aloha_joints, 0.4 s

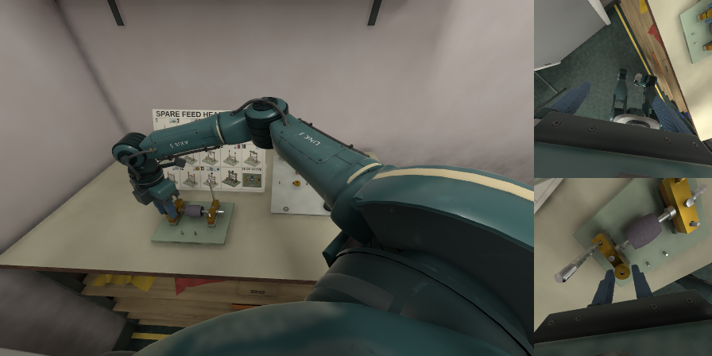R joints 93 16 -104 72 -82 79 122, 539 -67 919, -1 1 -100, -92 -38 0, 31. L joints 136 50 -98 122 129 -98 73, 305 177 1165, 0 0 -100, 0 -100 0, 110. Torso joints 394. Base. Head -42 40. Camera 92 -57 1331, 57 -51 -64, -67 -74 0
[2.369, 0.877, -1.712, 2.131, 2.253, -1.705, 1.267, 1.00, 1.629, 0.283, -1.808, 1.251, -1.433, 1.375, 2.124, 0.28, 0.394, 0.000, 0.000, 0.000, -0.735, 0.697]

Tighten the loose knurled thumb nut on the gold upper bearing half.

[2.369, 0.877, -1.712, 2.131, 2.253, -1.705, 1.267, 1.00, 1.608, 0.296, -1.772, 1.266, -1.467, 1.399, 1.234, 0.28, 0.394, 0.000, 0.000, 0.000, -0.732, 0.698]
